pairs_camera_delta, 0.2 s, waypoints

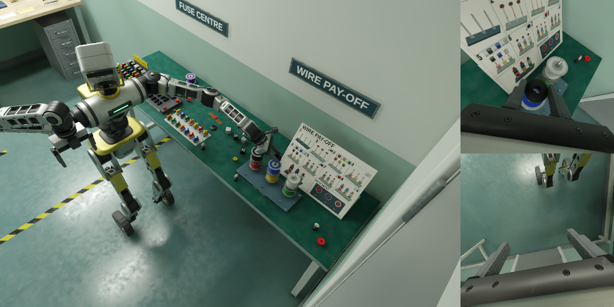R -559 6 1110, -4 64 77, 71 -52 48, 110. L 225 14 1446, 65 61 44, -26 73 -63, 42. Base. Camera 1315, 4 -64 -77

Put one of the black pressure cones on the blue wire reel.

R: position x=+0 y=+0 z=+0 | L: position x=+0 y=+10 z=+12 grip=-10 | base forward=+0 left=+0 turn_left=+0.0
